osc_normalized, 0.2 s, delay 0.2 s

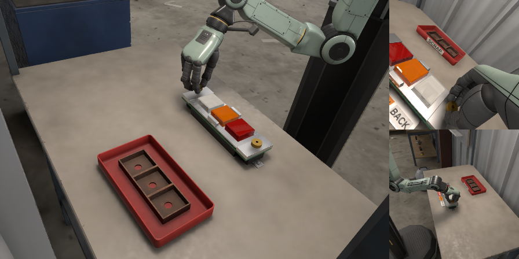R 418 -264 77, 0 0 -100, 100 -3 0, 19, tips 19 37 148, 31 74 150, 8 76 150, -13 52 68. Base. Camera 1071 214 597, -61 -44 -65, -65 75 10

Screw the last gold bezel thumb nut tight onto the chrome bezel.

[0.005, 0.003, -0.025, 0.001, 0.000, -0.028, 0.93, 0.000, 0.000, 0.000, 0.000, 0.000, 0.000, 0.000, 0.000, 0.000, 0.000, 0.000, 0.000, 0.000, 0.000, 0.000]
